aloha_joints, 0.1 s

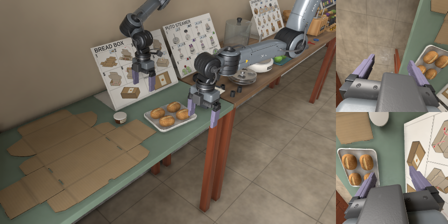R joints 18 34 -35 84 -75 -50 100, 409 -261 917, 3 2 -100, 4 -100 -2, 94. L joints 6 -2 -18 85 -1 -92 19, 448 111 939, 0 0 -100, 0 -100 0, 94. Torso joints 660. Camera 1133 603 1520, -59 -58 -56, -70 71 1
[0.108, -0.035, -0.315, 1.486, -0.014, -1.600, 0.331, 1.00, 0.318, 0.599, -0.608, 1.470, -1.311, -0.878, 1.754, 1.00, 0.660]

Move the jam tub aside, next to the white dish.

[0.108, -0.036, -0.314, 1.484, -0.014, -1.598, 0.330, 1.00, 0.413, 0.561, -0.662, 1.299, -1.122, -0.795, 1.471, 0.96, 0.661]
